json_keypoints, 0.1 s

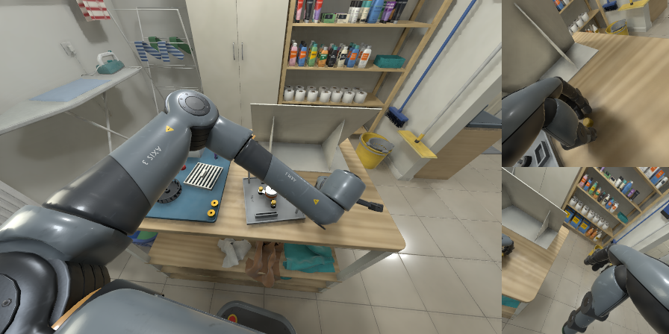R 380 -419 372, 1 0 -100, 100 0 1, 96, tips 17 -13 122, 29 106 123, 6 107 125, -18 107 121. L 504 -143 19, -1 -1 -100, -100 5 0, 24, tips 17 -26 123, 25 -67 125, 6 -67 125, -13 -40 67. Base. Head 15 45. Camera 129 20 512, 68 18 -71, 25 -97 0
{"right": {"points": [379.1, -418.8, 491.8, 322.2, -419.1, 371.2, 438.2, -418.5, 372.3], "thumb": [16.9, -12.7, 121.9], "index": [29.1, 106.0, 123.5], "middle": [5.6, 107.0, 124.6], "ring": [-18.0, 106.8, 121.1]}, "left": {"points": [504.7, -142.4, 139.2, 481.9, -142.3, 19.3, 526.2, -144.6, 19.1], "thumb": [16.7, -26.3, 123.4], "index": [25.4, -67.3, 124.9], "middle": [5.6, -67.1, 124.8], "ring": [-13.1, -40.3, 66.8]}, "base": [0.0, 0.0, 0.000], "head": [0.254, 0.790]}

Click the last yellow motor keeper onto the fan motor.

{"right": {"points": [379.2, -418.7, 491.7, 322.3, -419.0, 371.1, 438.3, -418.4, 372.2], "thumb": [16.8, -12.7, 121.9], "index": [29.1, 105.9, 123.5]}, "left": {"points": [504.7, -142.5, 139.5, 487.0, -142.7, 19.6, 521.4, -144.4, 19.5], "thumb": [16.7, -31.3, 123.4], "index": [24.4, -61.7, 124.9], "middle": [5.6, -61.1, 124.8], "ring": [-13.1, -39.8, 66.8]}}
